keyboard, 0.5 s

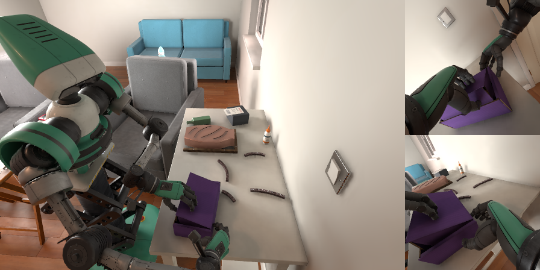R 5 745 404, -38 64 66, 87 0 50, 62, tips 15 7 124, 21 82 126, 4 86 125, -12 87 122, -27 89 109. L -80 697 467, 36 93 -3, -93 36 9, 49, tips 14 -15 124, 21 -78 125, 4 -80 125, -13 -76 122, -27 -78 110. Base. Camera 803, -1 61 79, 100 2 0

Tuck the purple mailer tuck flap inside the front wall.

R> index -1 5 0 L> a7 f7 w10 i2 e6 j10 x21 thumb 0 -1 0 index -1 1 0 middle 1 1 0
